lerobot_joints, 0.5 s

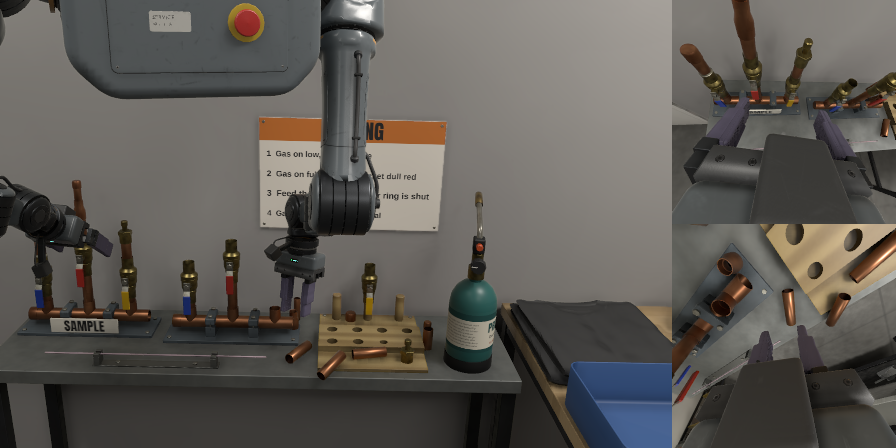R joints -25 -9 13 101 -23 -82 56, 242 -235 870, -9 12 -99, -76 -65 -1, 38. L joints -29 29 -13 115 -17 -24 18, 375 172 1006, 67 -42 -62, -53 -85 0, 94. Torso joints 671. Base. Camera -934 153 1472, 88 -36 -32, -37 -93 3
{"right_j1.pos": -24.5, "right_j2.pos": -8.5, "right_j3.pos": 13.3, "right_j4.pos": 101.1, "right_j5.pos": -22.7, "right_j6.pos": -81.7, "right_j7.pos": 56.4, "right_grip.pos": 40, "left_j1.pos": -28.8, "left_j2.pos": 28.7, "left_j3.pos": -12.7, "left_j4.pos": 115.3, "left_j5.pos": -16.9, "left_j6.pos": -24.1, "left_j7.pos": 17.7, "left_grip.pos": 100, "t1.pos": 671.3, "forward.pos": 0.0, "left.pos": 0.0, "turn_left.pos": 0.0}

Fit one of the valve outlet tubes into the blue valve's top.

{"right_j1.pos": -21.5, "right_j2.pos": -4.8, "right_j3.pos": 12.8, "right_j4.pos": 87.9, "right_j5.pos": -22.1, "right_j6.pos": -72.5, "right_j7.pos": 58.5, "right_grip.pos": 40, "left_j1.pos": -28.7, "left_j2.pos": 28.7, "left_j3.pos": -12.7, "left_j4.pos": 115.3, "left_j5.pos": -16.9, "left_j6.pos": -24.0, "left_j7.pos": 17.7, "left_grip.pos": 100, "t1.pos": 671.6, "forward.pos": 0.0, "left.pos": 0.0, "turn_left.pos": 0.0}
